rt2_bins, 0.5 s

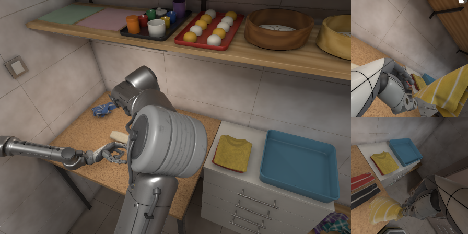R 626 -91 1217, -18 23 -96, 31 -91 -28, 0, tips 17 42 136, 26 54 135, 8 49 134, -11 46 60. L 595 107 1011, 7 -97 -24, -100 -7 0, 32, tips 15 -26 134, 25 -75 136, 7 -75 135, -11 -43 71. Base. Camera 176 -370 1806, 64 33 -69, 41 -91 -5

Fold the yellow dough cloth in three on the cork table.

0 131 131 128 127 137 103 255 128 128 128 128 128 128 128 128 128 128 128 128 128 128 128 128 128 128 176 128 128 128 128 128 128 128 128 128 128 128 128 128 128 128
